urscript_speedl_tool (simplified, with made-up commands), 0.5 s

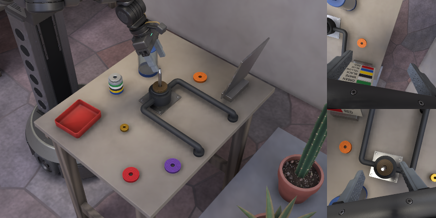R -17 931 1063, 41 91 -11, -28 0 -96, 70. L 147 793 1300, 0 100 0, 62 0 79, 110. Base. Camera 1119, 0 74 67, 100 0 0

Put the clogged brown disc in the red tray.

right: speedl(in_tool([-0.062, 0.001, 0.147, 0.00, 0.02, -0.02]), a=5)
right: rq_move(94)
left: speedl(in_tool([0.000, 0.000, 0.000, 0.00, 0.00, 0.00]), a=5)
left: rq_move(0)
set_base([0.000, 0.000, 0.000])
